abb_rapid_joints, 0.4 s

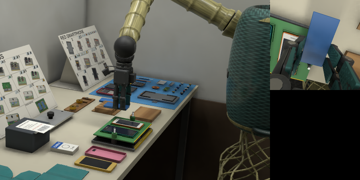R joints 117 6 60 105 113 60 -85, 616 166 903, 0 -1 -100, -18 -98 1, 45. Torso joints 595. Base. Camera 373 1862 1494, 11 -95 -30, -99 -13 7
MoveAbsJ [117.2,6.4,59.7,104.6,112.9,60.1,-84.9], vmax, fine, tool0;
g_MoveTo 45.2;
Set_torso [595.1];
Set_base [0.0,0.0,0.0];

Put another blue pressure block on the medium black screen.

MoveAbsJ [115.6,-3.4,62.8,98.0,114.5,60.9,-79.4], vmax, fine, tool0;
g_MoveTo 38.2;
Set_base [0.1,0.0,0.0];
